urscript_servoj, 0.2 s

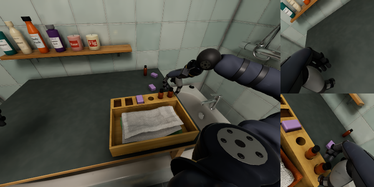R joints 83 115 -69 130 89 -63 19, 353 -452 120, 1 -1 -100, 100 -2 1, 44, tips 15 17 124, 24 76 125, 6 77 126, -10 40 66, -22 39 59. L joints 109 52 -84 118 80 -81 54, 501 163 192, 0 1 -100, -97 23 1, 26, tips 14 -26 124, 21 -68 125, 4 -68 125, -13 -68 122, -28 -70 109. Torso joints 541. Base. Head -39 40. Camera 116 -54 462, 59 -48 -64, -63 -78 0
servoj([1.4416, 2.0157, -1.2105, 2.2757, 1.5580, -1.0959, 0.3388]) # right
rq_move(137) # right
set_thumb([0.015, 0.017, 0.124]) # right
set_index([0.024, 0.076, 0.125]) # right
set_middle([0.006, 0.077, 0.126]) # right
set_ring([-0.010, 0.040, 0.066]) # right
set_little([-0.022, 0.039, 0.059]) # right
servoj([1.9045, 0.9112, -1.4741, 2.0550, 1.4042, -1.4117, 0.9407]) # left
rq_move(185) # left
set_thumb([0.014, -0.026, 0.124]) # left
set_index([0.021, -0.068, 0.125]) # left
set_middle([0.004, -0.068, 0.125]) # left
set_ring([-0.013, -0.068, 0.122]) # left
set_little([-0.028, -0.070, 0.109]) # left
set_torso([0.541])
set_base([0.000, 0.000, 0.0000])
set_head([-0.6808, 0.7006])

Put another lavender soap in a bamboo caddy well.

servoj([1.4478, 1.9792, -1.1134, 2.2427, 1.6046, -1.1919, 0.3533]) # right
rq_move(115) # right
set_thumb([0.015, 0.013, 0.124]) # right
set_index([0.024, 0.080, 0.125]) # right
set_middle([0.006, 0.080, 0.125]) # right
set_ring([-0.010, 0.040, 0.065]) # right
set_little([-0.021, 0.039, 0.059]) # right
rq_move(184) # left
set_thumb([0.015, -0.027, 0.124]) # left
set_index([0.021, -0.067, 0.125]) # left
set_middle([0.004, -0.067, 0.125]) # left
set_ring([-0.013, -0.067, 0.122]) # left
set_little([-0.027, -0.070, 0.109]) # left
set_base([0.000, 0.000, 0.0005])
